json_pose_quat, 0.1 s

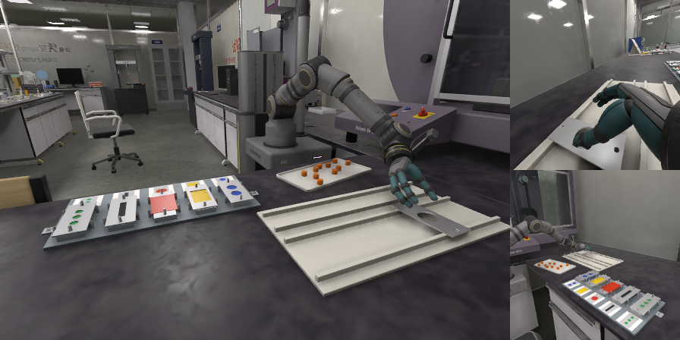R 711 6 860, 82 3 -57, 13 -98 13, 67, tips 13 -1 104, 18 79 105, 4 79 105. Base. Camera 1048 -503 1112, -87 34 -35, 37 93 -1
{"arm": {"position": [0.711, 0.006, 0.860], "rotation": [0.026, 0.883, 0.086, 0.461], "gripper": 0.067, "thumb": [0.013, -0.001, 0.104], "index": [0.018, 0.079, 0.105], "middle": [0.004, 0.079, 0.105]}, "base": [0.000, 0.000, 0.000]}

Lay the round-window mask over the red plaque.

{"arm": {"position": [0.721, 0.022, 0.849], "rotation": [0.028, 0.883, 0.083, 0.461], "middle": [0.004, 0.080, 0.105]}}
